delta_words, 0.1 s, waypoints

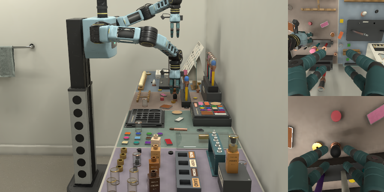R 180 540 2031, 0 100 0, 20 0 98, 28, tips 18 -22 131, 19 22 131, -19 22 131, -19 -21 131. L 194 223 2226, 0 100 0, 7 0 100, 36, tips 19 26 131, 19 -26 131, -19 -27 131, -19 26 131. Base. Camera 1424, 0 27 96, 100 2 0

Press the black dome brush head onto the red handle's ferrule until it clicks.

R right 1 down 36 near 2 open 1i500500500m500500501r500500500 L right 1 down 1 near 1 ccw 1 open 1i500500500m500500500r500500500 B500500501
